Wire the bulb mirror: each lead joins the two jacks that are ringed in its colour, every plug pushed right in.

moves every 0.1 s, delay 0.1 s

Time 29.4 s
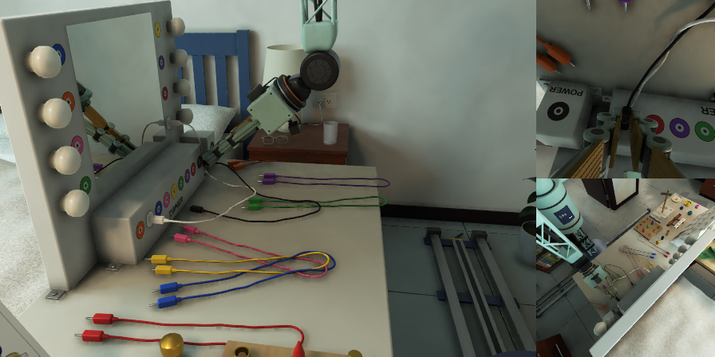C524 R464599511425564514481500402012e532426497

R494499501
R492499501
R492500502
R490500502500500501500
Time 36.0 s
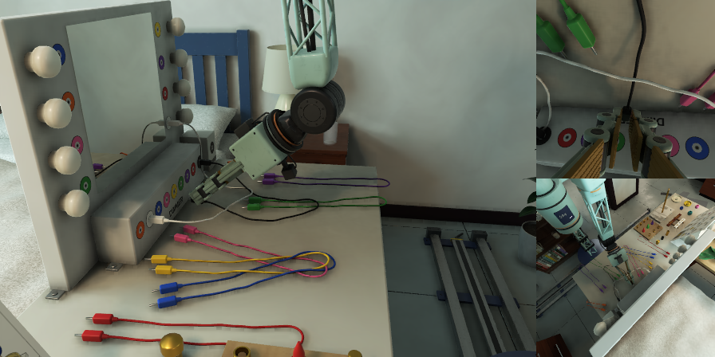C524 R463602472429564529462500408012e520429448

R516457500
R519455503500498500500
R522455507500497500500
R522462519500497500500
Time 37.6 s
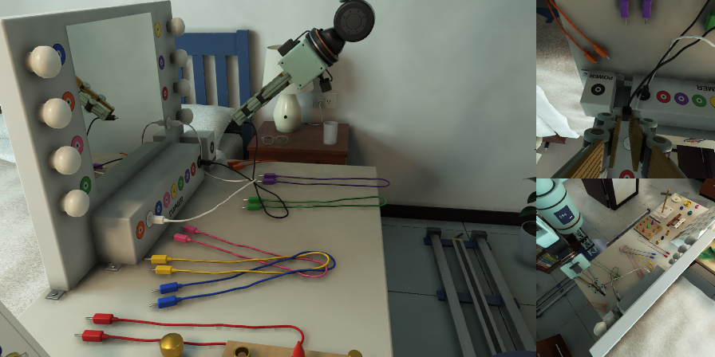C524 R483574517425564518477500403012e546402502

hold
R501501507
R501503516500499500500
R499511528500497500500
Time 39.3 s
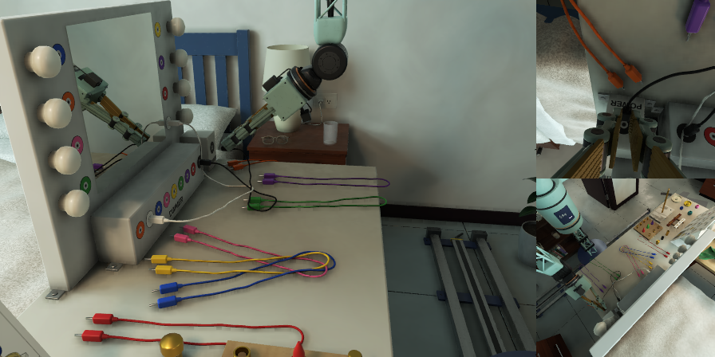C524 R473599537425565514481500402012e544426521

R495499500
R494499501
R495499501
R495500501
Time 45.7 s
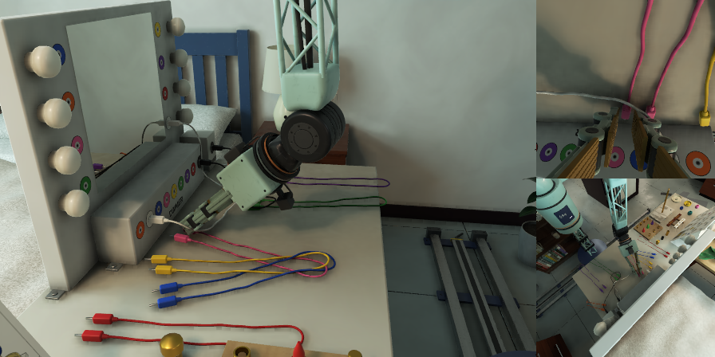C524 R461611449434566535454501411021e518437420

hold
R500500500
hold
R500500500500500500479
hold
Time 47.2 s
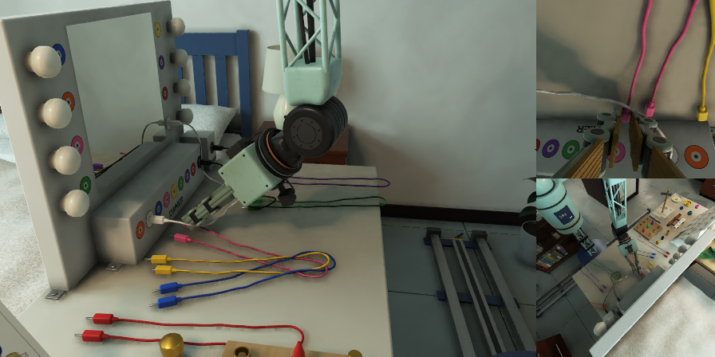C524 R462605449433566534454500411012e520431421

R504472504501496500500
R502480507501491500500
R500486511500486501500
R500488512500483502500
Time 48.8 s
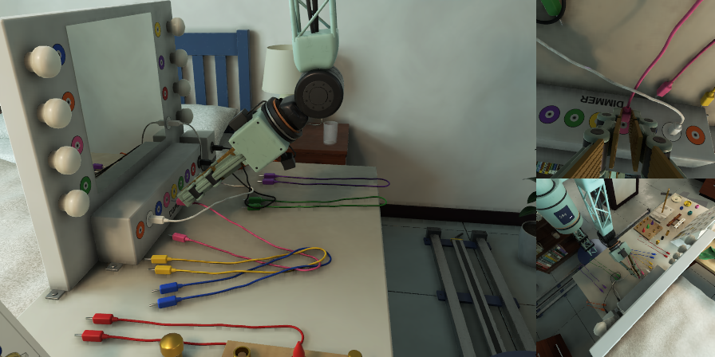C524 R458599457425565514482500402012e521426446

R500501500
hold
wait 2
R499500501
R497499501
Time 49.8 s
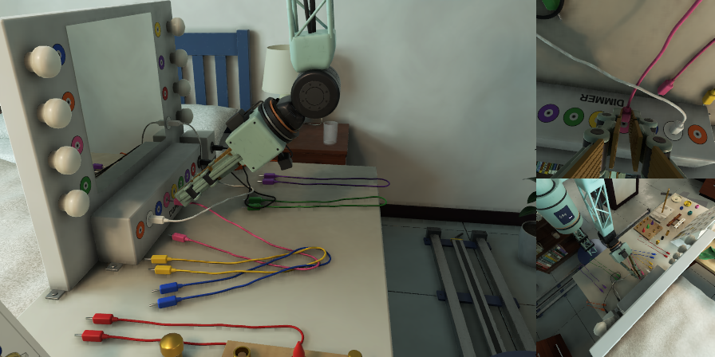C524 R456599458425565514482500402012e521426446

R495500501
R494500501
R495500501
hold
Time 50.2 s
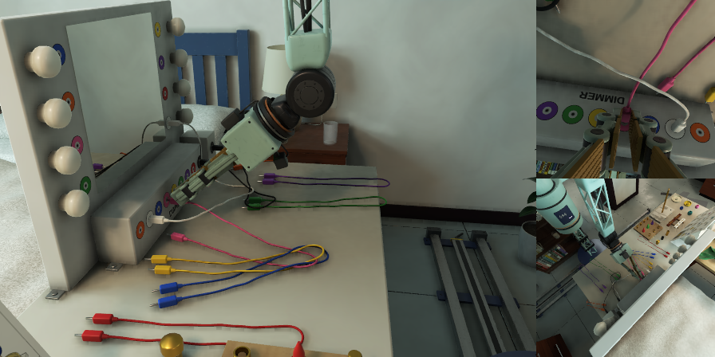C524 R454599458425565514482500402012e521426446

hold
R496500501
R493500501
R491500502
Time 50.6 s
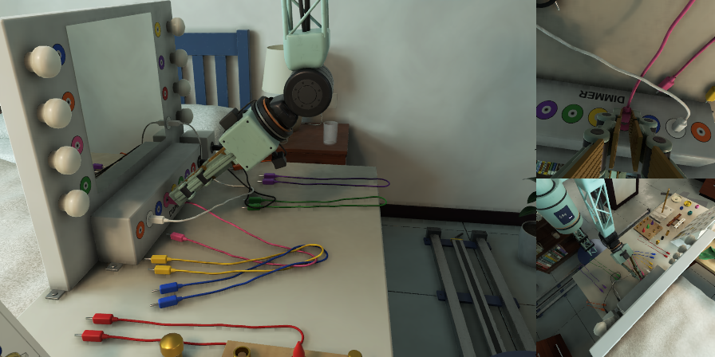C524 R454599458425565514482500402012e521426447

R489500502
R487500502
R486501502
R488500502
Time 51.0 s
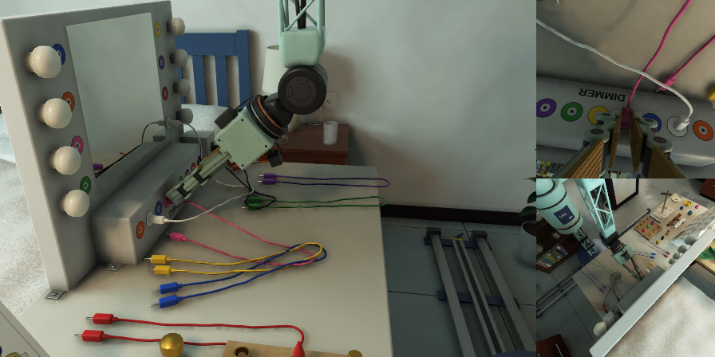C524 R452598459427566514482501402012e522424447

hold
hold
R494501501
R499501500501500503510
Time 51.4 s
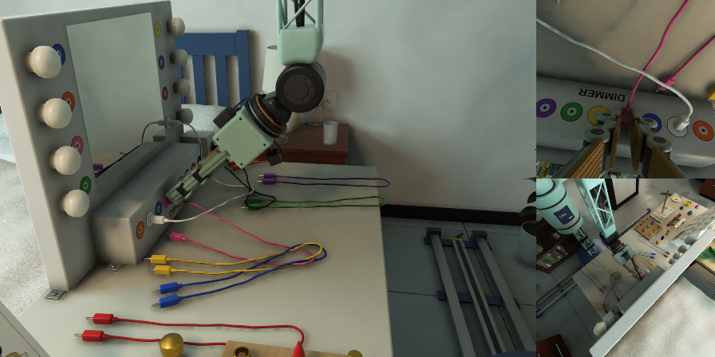C524 R452598459427567514482500402012e522424447

R500501500501500503509
hold
hold
R501499499500500500500
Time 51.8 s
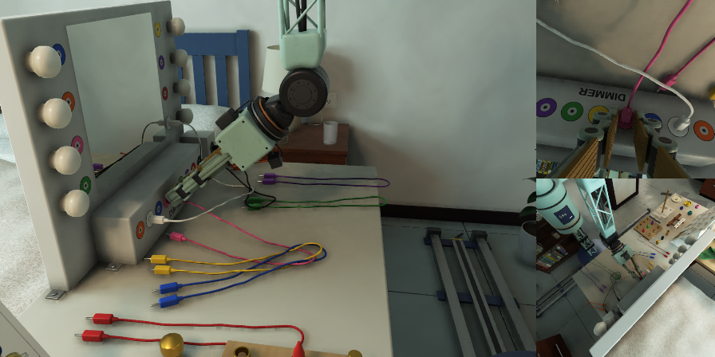C524 R452599459425565514482501402021e521426447

R505496499
R509491498
R516484493
R521479487
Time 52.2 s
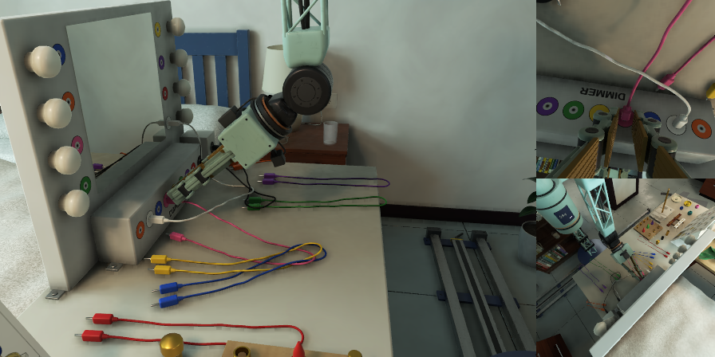C524 R456595457425565514482501402021e522422445

R521477476500498500500
R517479465500496500500
R508487455500495500500
R500497450500494500500
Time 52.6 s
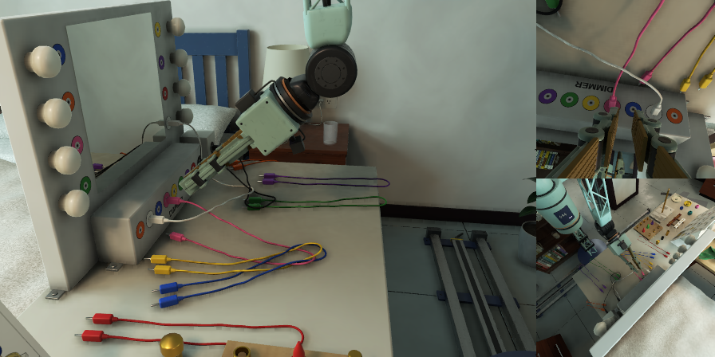C524 R463586446424564511486500401021e526413434

R494507453500494500500
R491512461499495500500
R492510473499496500500
R494506483
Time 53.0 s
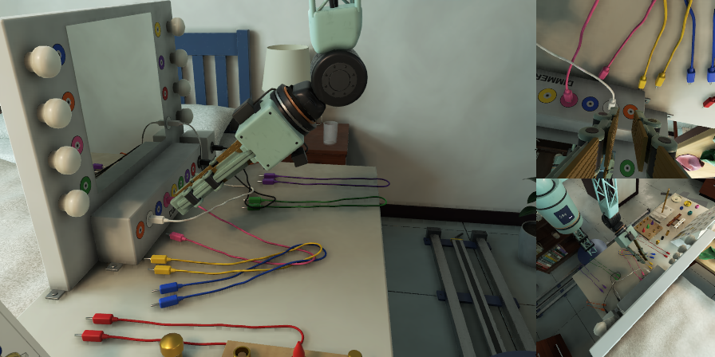C524 R461589427424565505493500400021e525417422

R498502492
hold
hold
hold
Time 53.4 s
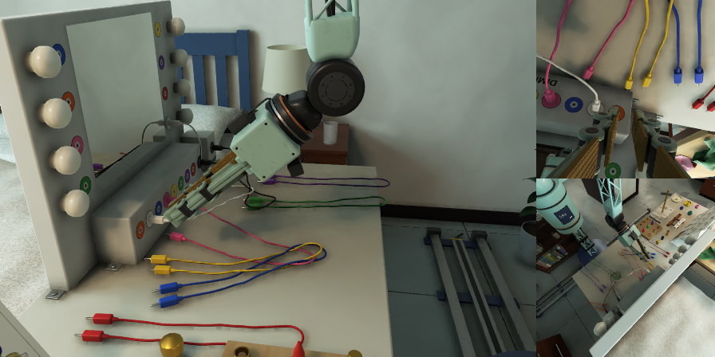C524 R460590424424565504494500400021e525418421

hold
hold
R499499501
hold
hold
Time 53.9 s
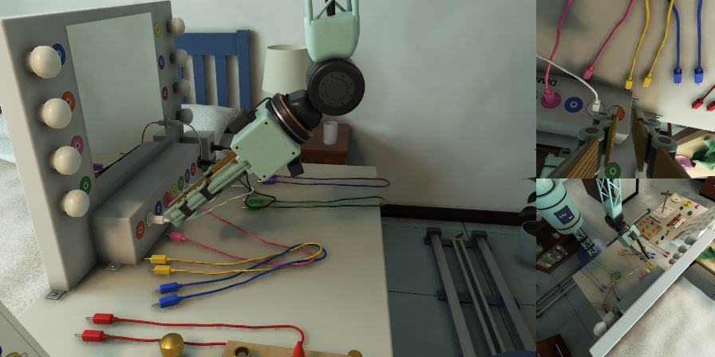C524 R459590424424565504495500400021e525417421

hold
R497505500
R494511500
R488520500500502501500
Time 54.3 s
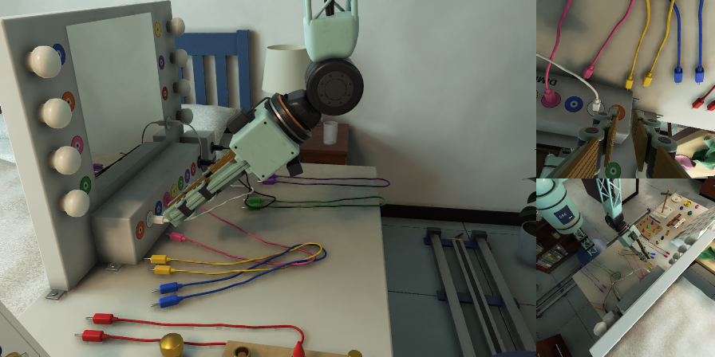C524 R458592424424565504495500400021e524420421

R484527500500503501500
R484529499500502500500
R487527500
R492523500
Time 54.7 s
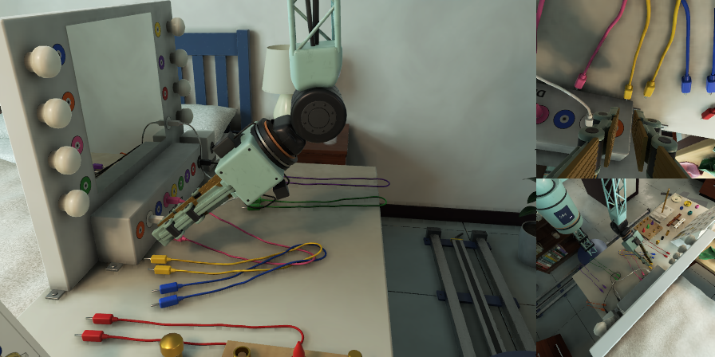C524 R452603424424564506492500400021e520432420

R497519500
R500514500
R500508500
R500505500
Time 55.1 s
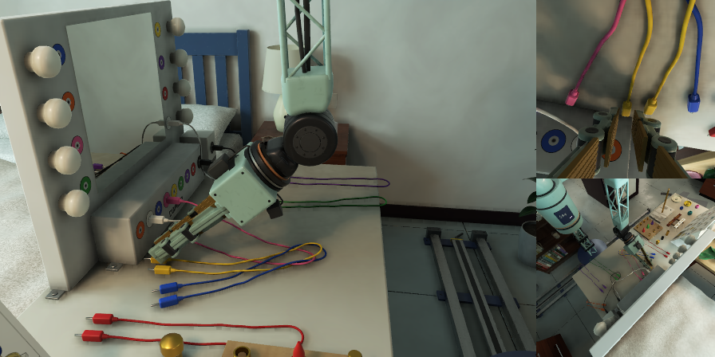C524 R451611424424564506492500400021e518438419

R500503500
hold
hold
R500499500500500500479
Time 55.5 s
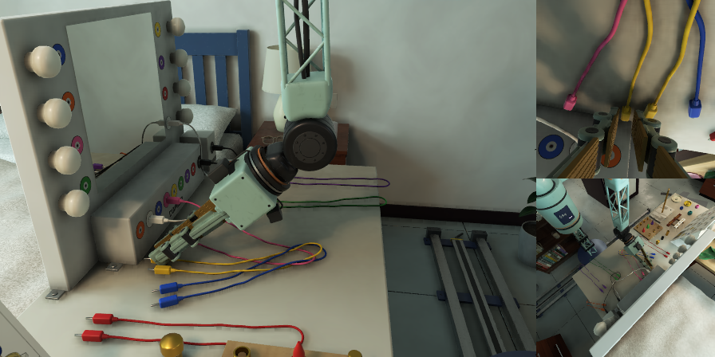C524 R450612424424564506492500400021e518439420

hold
hold
hold
hold
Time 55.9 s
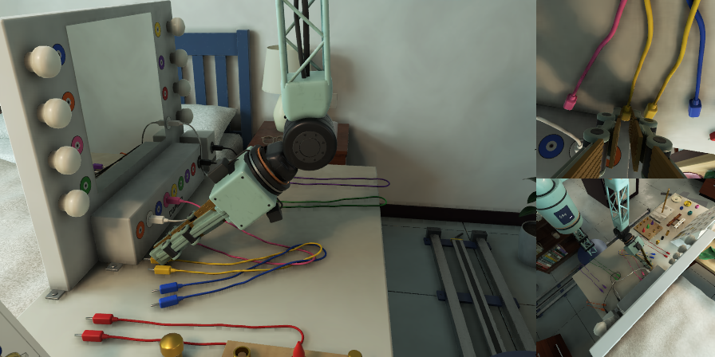C524 R450612424424564506492500400012e518439420

hold
R501494500
R503486500
R506476499
R509467499
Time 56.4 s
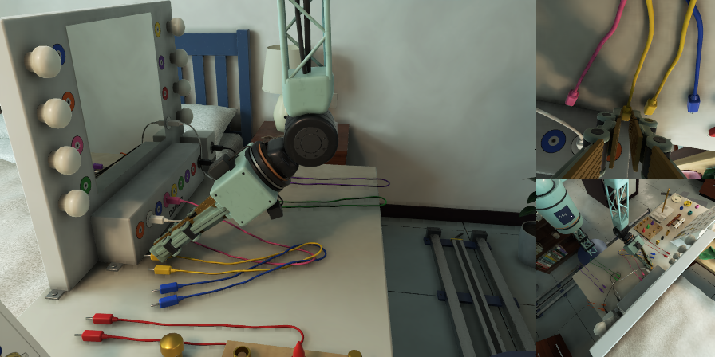C524 R451607424424564506492500400012e520433420

R516462499500501500500
R523460500500502500500
R527463506501502500500
R527468515501503500500
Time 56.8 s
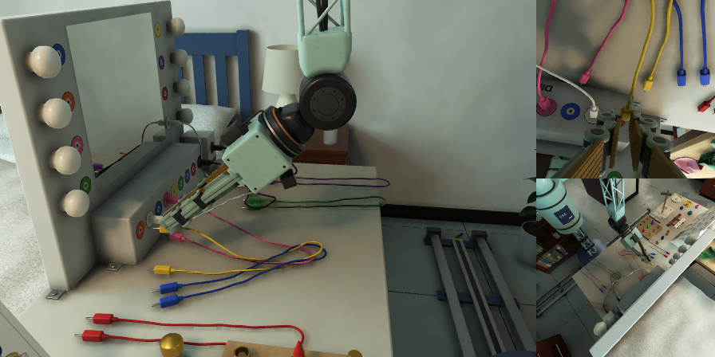C524 R461589425424564507490500400012e526416419

R521479530500503500500
R516490543500503500500
R511497551500503500500
R510500553500503500500
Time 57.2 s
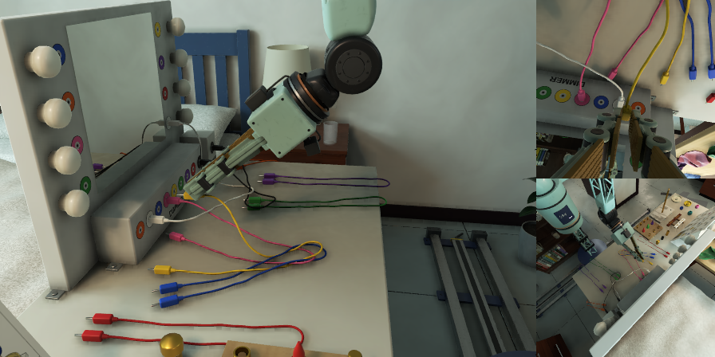C524 R469583439424564510486500401012e528410432

R507504551500503500500
R502508547500503500500
R491515538
R482522529501502500500
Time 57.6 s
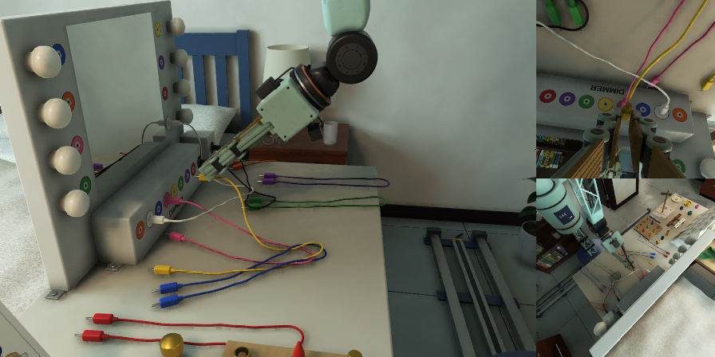C524 R469586462425564513483499401012e526414452

R479526518
R483524510
R488519505
R492513502
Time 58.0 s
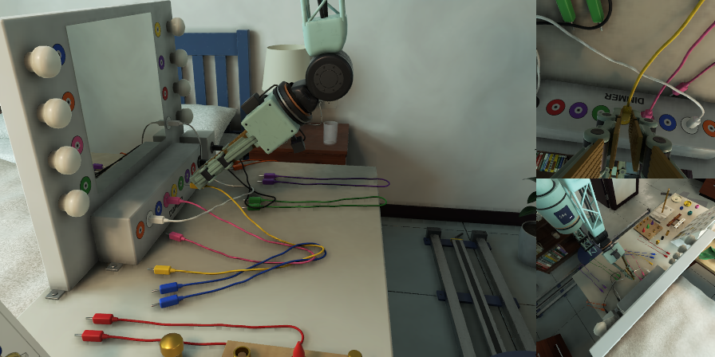C524 R462596467425564514482500402012e522424456

R496507500
hold
hold
hold
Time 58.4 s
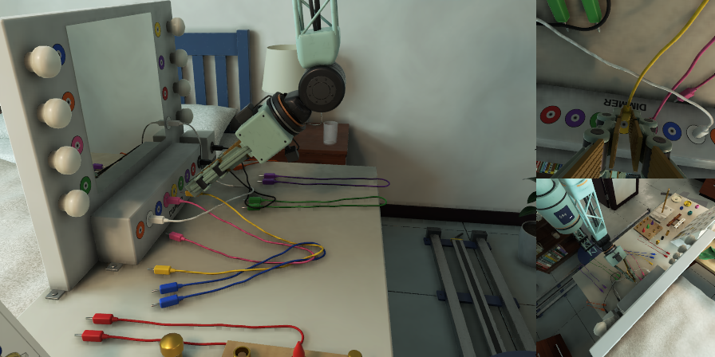C524 R461598468425564514482500402012e522426456

hold
hold
R498499500
R496499501
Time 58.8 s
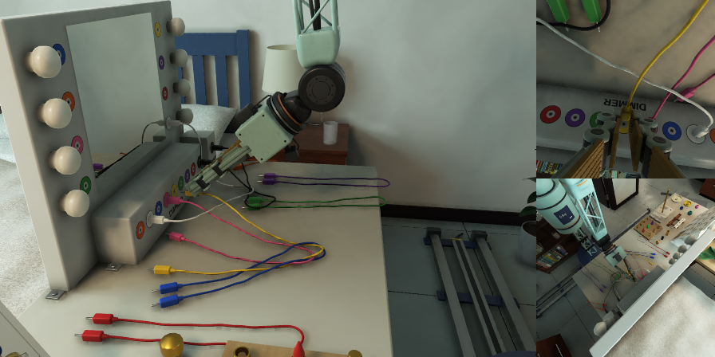C524 R460598468425564514482500402012e522426456

R495500501
R495500501
R495500501
R495499501
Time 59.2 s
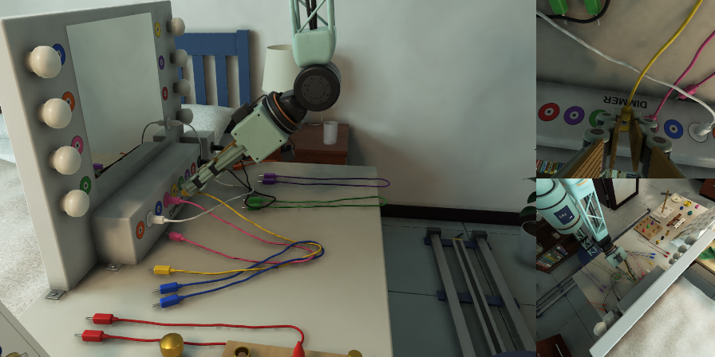C524 R458598468425564514482500402012e522426456

R495499501
R495500501
R495500501
R494500501
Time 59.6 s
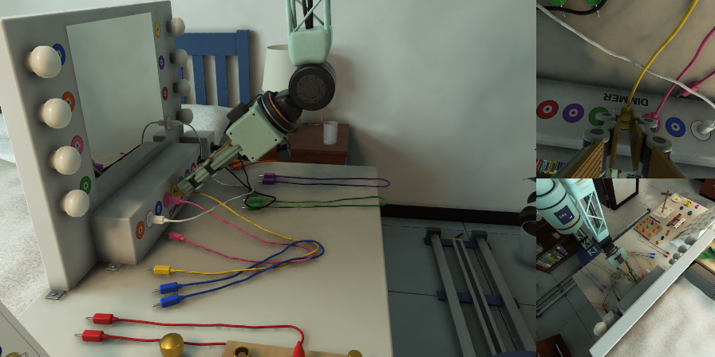C524 R456598469425565514482500402012e522425456

R493500501
R493500501
R493500501500500501500
R491500501
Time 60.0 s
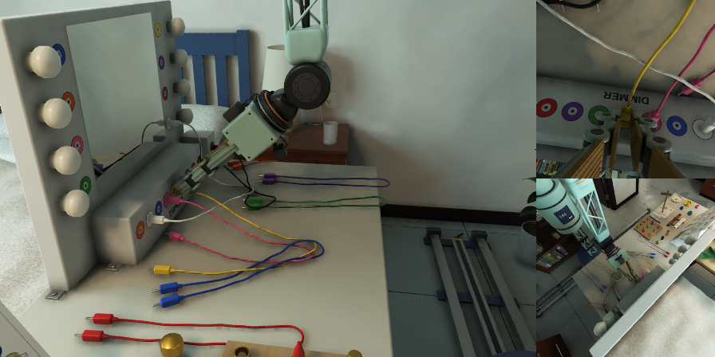C524 R455598469425565514481500402012e522425456

R490500501
R490500501
hold
hold
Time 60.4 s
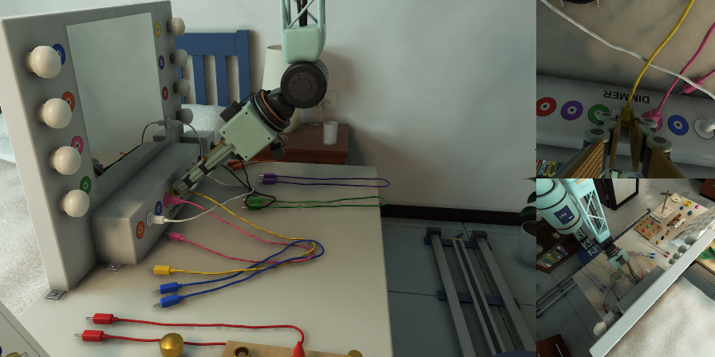C524 R454598469426566514481500402012e522425456

R496500501
R499500500500500502510
R500500500500500502509
hold
hold
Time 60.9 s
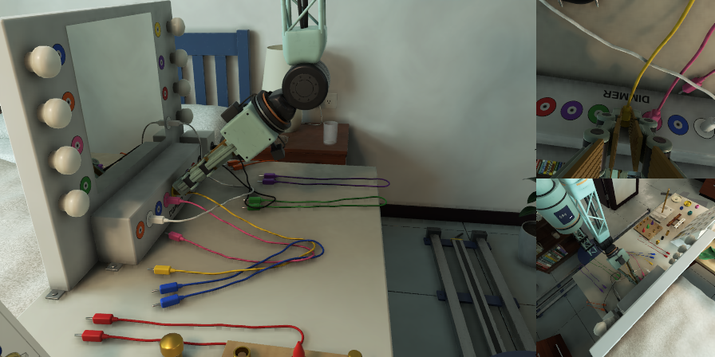C524 R454598469425564514482500402021e522426457

R501499499
R505496499
R509492498
R516485495
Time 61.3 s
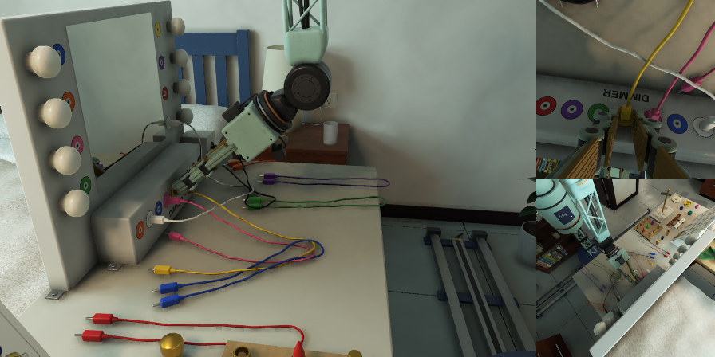C524 R456596469424564514482500402021e522424456

R521480489500501500500
R522478479500505500500
R518480469500509500500
R511488462501512499500
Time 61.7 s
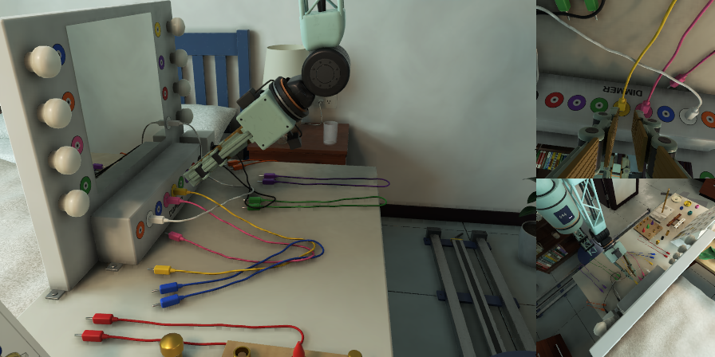C524 R464588462425564517477499403021e525415445

R504495461501515499500
R498505461501515499500
R492511463501513500500
R492512471501509500500
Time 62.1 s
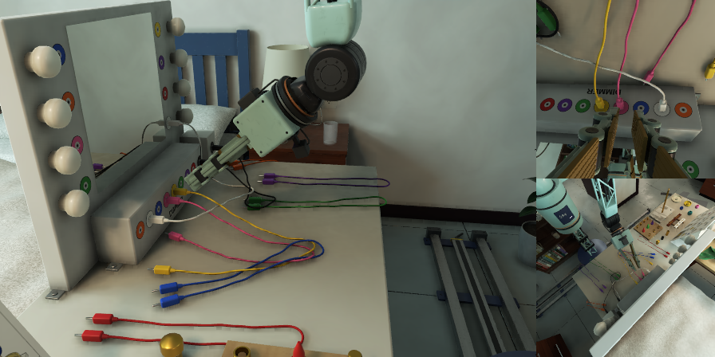C524 R465587446430564531459499409021e526416417

R495509480501505500500
R497504490
R499502496
hold
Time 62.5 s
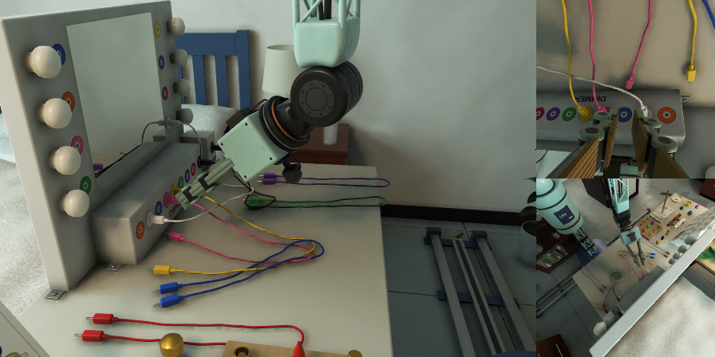C524 R462591438432564536453500412021e527419409

hold
R501504495500501500500
R503510489500502500500
R506519481500504500500
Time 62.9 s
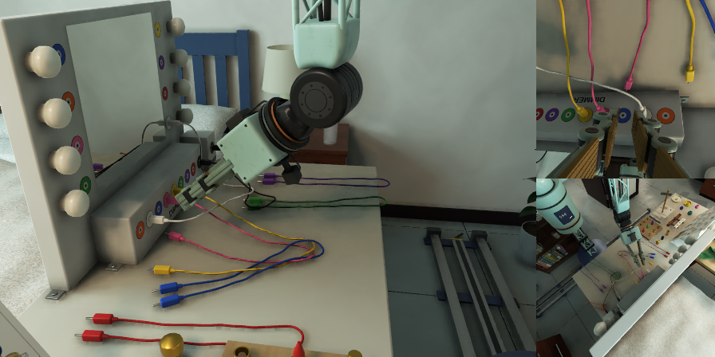C524 R463592437433564537452500412021e527420406

R507526479500505500500
R507530489500504500500
R504531505
R498526516
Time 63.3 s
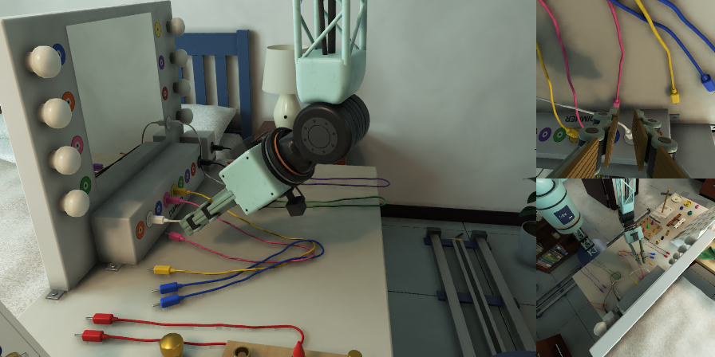C524 R466605432435564541447500415021e524433398

R491519518
R484512516
R480507515
R482503511
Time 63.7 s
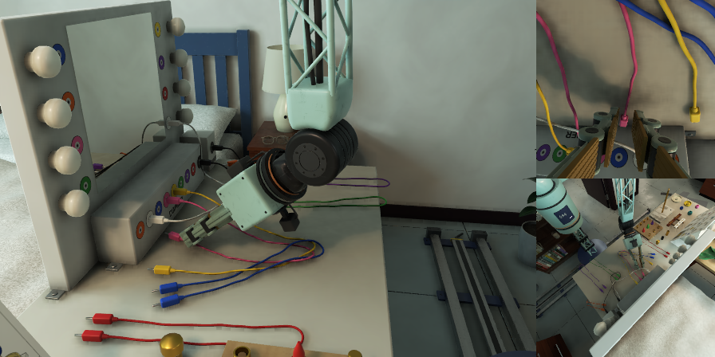C524 R460611438435564541447500415021e520439406

R486501508
R489500507
R492500505
R495500502
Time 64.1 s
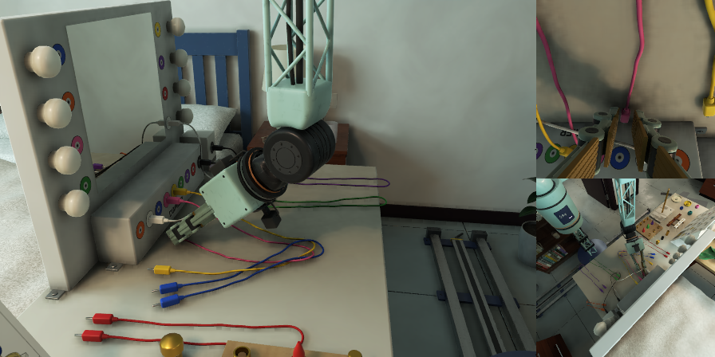C524 R455612442435564541447500415021e519440410

R497500501
hold
hold
hold
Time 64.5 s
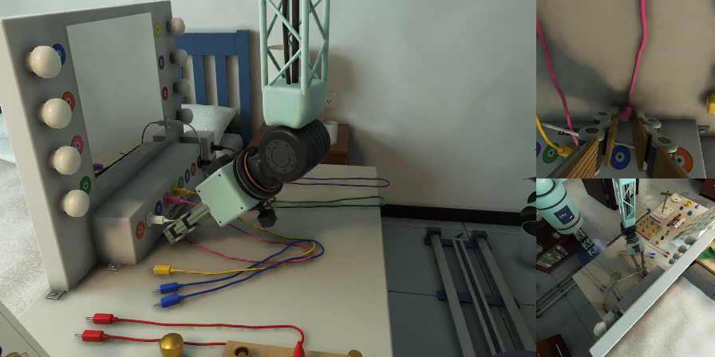C524 R454612443435564540447500415021e519440410

R500500500500500500490
R500500500500500500490
R499500500500500500490
hold
R500500500500500500494
R501500500500500500494
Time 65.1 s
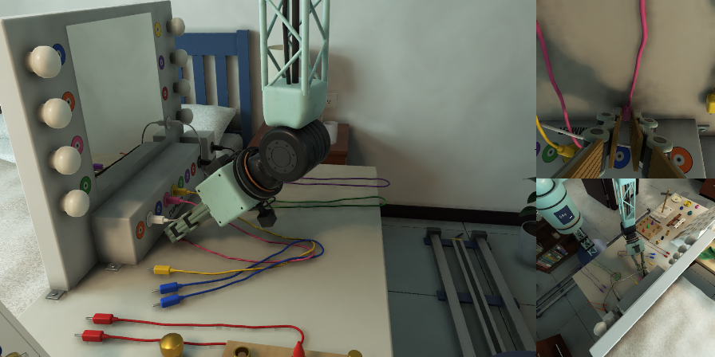C524 R453612442435564540447500415013e519440410

R500501501500500500494
hold
R500500500
hold
hold
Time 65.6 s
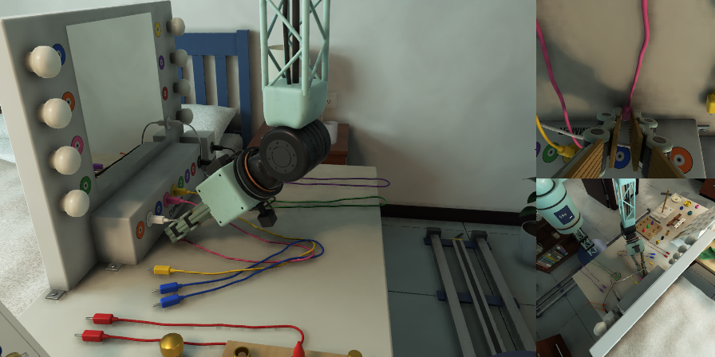C524 R454612443435564540447500415012e519440410

R505500497
R512499493
R518498489
R521497487
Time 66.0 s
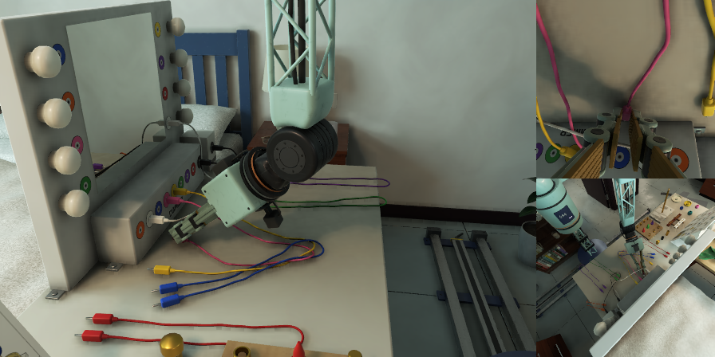C524 R458611440434564540448499415012e520439407

R522495486
R522492487
R519481488
R515470490
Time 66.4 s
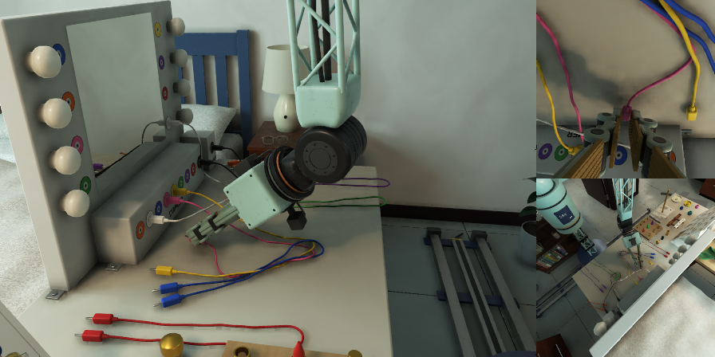C524 R468606434434564540448499415012e523434400

R509462492500499499500
R501458493500497499500
R491454494500494499500
R482450494500490500500
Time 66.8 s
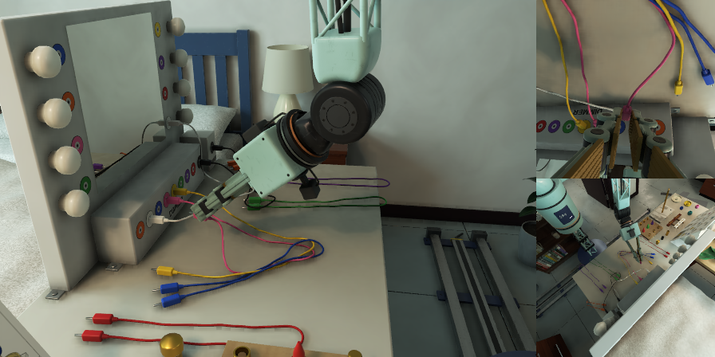C524 R469588430432564536452500412012e530416401

R473452493500487500500
R466456492500486500500
R462458491500486501500
R462460491499486501500
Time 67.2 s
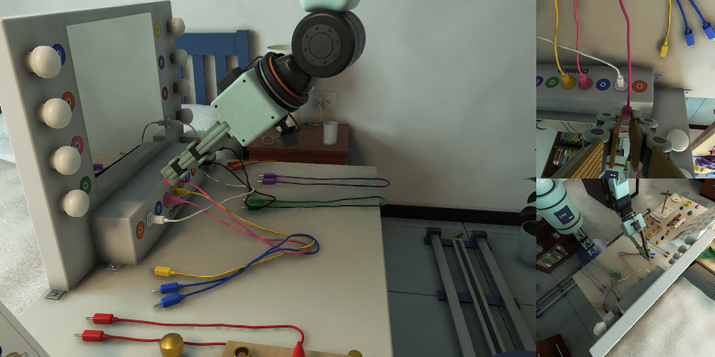C524 R455569427427564524470501405012e537398411

R463466493499489501500
R464475496499492501500
R465483499499495501500
R469490501
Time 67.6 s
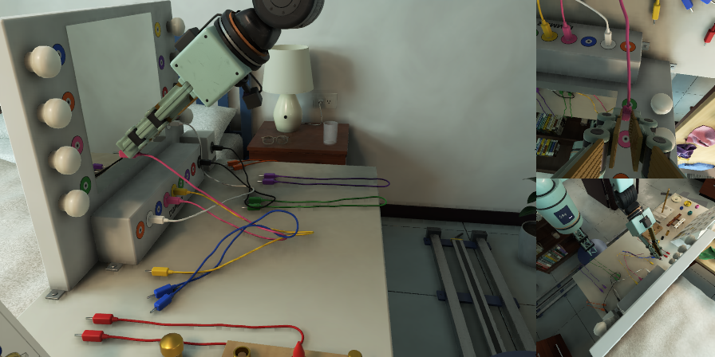C524 R440557425425565515481500402012e540391418

R475495501
R482497501
R491499501
R497500501
